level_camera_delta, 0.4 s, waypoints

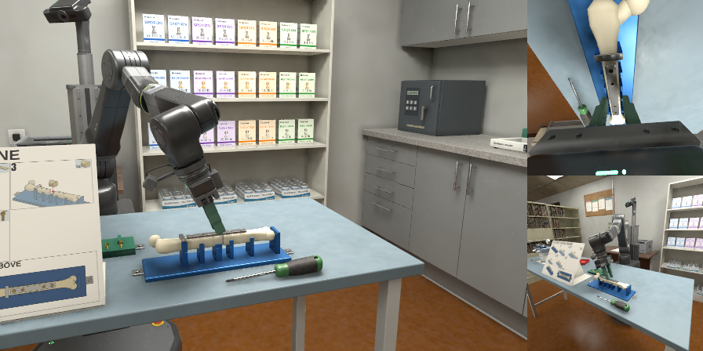R -97 293 836, 35 93 13, -34 0 94, 26. Base. Camera 1227, 0 21 98, 100 -1 0

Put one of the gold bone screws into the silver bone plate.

R384469567492488518497 B500500500
